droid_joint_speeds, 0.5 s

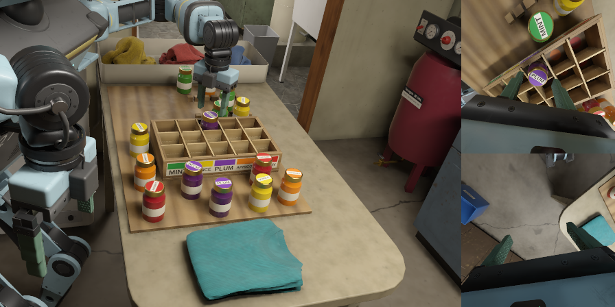R joints 17 123 31 124 124 -84 45, 379 -324 1040, 0 0 -100, 0 100 0, 110. L joints 123 74 -88 122 92 -93 -58, 422 359 895, 0 0 -100, 96 -26 0, 58. Torso joints 352. Base. Camera 625 -697 1470, -10 83 -55, 97 21 13

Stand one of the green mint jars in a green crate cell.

[0.00, 0.00, 0.00, 0.00, 0.00, 0.00, 0.00, 0.00, -0.04, 0.22, 0.07, -0.27, -0.01, -0.05, -0.50, 0.47, 0.000, 0.000, 0.000, 0.000]
